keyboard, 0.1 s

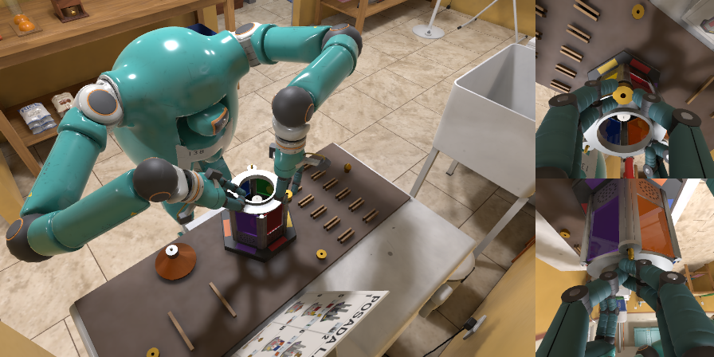R -63 593 483, 52 74 43, -65 1 76, 0, tips 0 -4 145, 12 2 145, -12 3 146. L 44 593 497, 0 100 0, -39 0 -92, 14, tips 0 16 145, 12 -15 146, -12 -15 146. Base. Camera 777, 0 74 67, 100 0 0

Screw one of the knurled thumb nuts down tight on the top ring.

L> e13 x14
